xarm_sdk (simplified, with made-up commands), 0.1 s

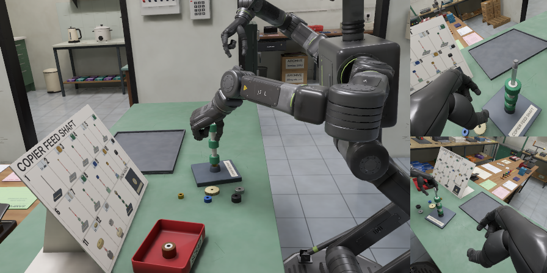R 376 -193 337, -17 39 -91, 92 40 0, 26, tips 15 18 124, 15 75 125, 6 44 74, -10 40 66, -21 39 59. L 459 205 160, -5 -38 -92, -99 13 0, 20, tips 15 -23 124, 15 -72 125, 6 -43 73, -10 -40 65, -21 -39 59. Base. Camera 364 1199 540, 10 -93 -35, -99 -8 -6
right.set_servo_cartesian([376.2, -193.5, 337.1, -179.9, -24.9, 113.3])
right.set_gripper_position(230)
right.move_thumb(15.5, 18.3, 124.2)
right.move_index(15.2, 74.9, 125.2)
right.move_middle(6.3, 43.5, 74.0)
right.move_ring(-9.6, 40.4, 65.6)
right.move_little(-21.3, 39.4, 59.5)
left.set_servo_cartesian([459.3, 205.0, 160.2, -179.9, -22.5, -97.6])
left.set_gripper_position(175)
left.move_thumb(15.0, -22.9, 124.0)
left.move_index(15.4, -71.9, 124.8)
left.move_middle(5.9, -43.5, 73.3)
left.move_ring(-9.8, -40.3, 65.5)
left.move_little(-21.2, -38.9, 59.0)
base.move(0.0, 0.0, 0.0)

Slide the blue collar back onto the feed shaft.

right.set_servo_cartesian([376.1, -193.2, 337.1, -179.8, -24.9, 113.3])
right.set_gripper_position(233)
right.move_thumb(15.6, 18.4, 124.3)
right.move_index(15.2, 74.6, 125.2)
right.move_middle(6.3, 43.6, 74.1)
right.move_ring(-9.7, 40.2, 65.4)
right.move_little(-21.3, 39.6, 59.5)
left.set_servo_cartesian([461.0, 253.4, 126.1, -179.9, -16.1, -97.6])
left.set_gripper_position(145)
left.move_thumb(15.0, -24.4, 123.8)
left.move_index(15.3, -70.3, 124.8)
left.move_middle(6.9, -43.5, 74.3)
left.move_ring(-9.9, -40.3, 65.5)
left.move_little(-20.8, -38.9, 59.7)
base.move(0.0, 0.1, 0.0)
